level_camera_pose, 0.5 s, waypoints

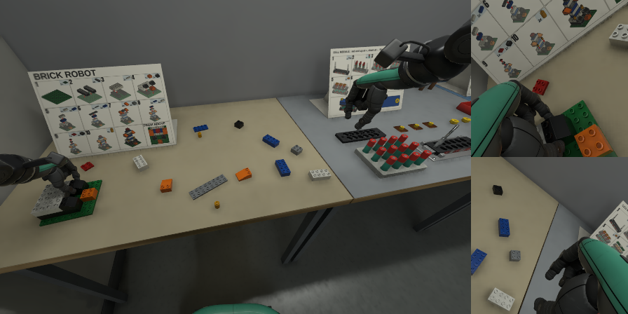R 290 242 375, 1 100 0, -13 0 99, 15, tips 15 25 125, 15 68 125, 6 44 75, -10 40 67, -22 39 60. L -490 445 326, 0 100 -1, 28 -1 -96, 15, tips 15 -26 124, 16 -66 125, 7 -45 63, -10 -43 56, -22 -42 51. Base. Head -2 40. Camera 484, 0 71 71, 100 0 0
R573560344501600500487500599015t500500500i500500500m500500500r500500500l500500500 L377611332500600499528499404015t500500500i500500500m500500500r500500500l500500500 B500500500 E500500

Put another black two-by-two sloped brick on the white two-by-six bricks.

R572560344501600500487500599016m499500499 L378612332501600498528498404017t500502500i500499500r500501500l501500501
